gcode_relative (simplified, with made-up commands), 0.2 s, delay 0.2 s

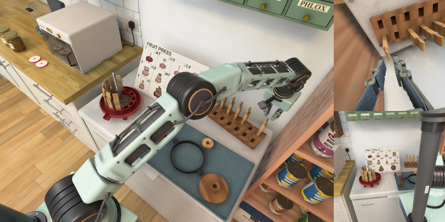R 695 -353 177, 29 -9 -95, 30 95 0, 21. Base. Camera 27 -236 815, 55 32 -77, 51 -86 1

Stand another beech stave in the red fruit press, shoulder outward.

G91 G1 X0.5 Y-0.1 Z-14.0 A0.0 B0.0 C0.3 S20.5
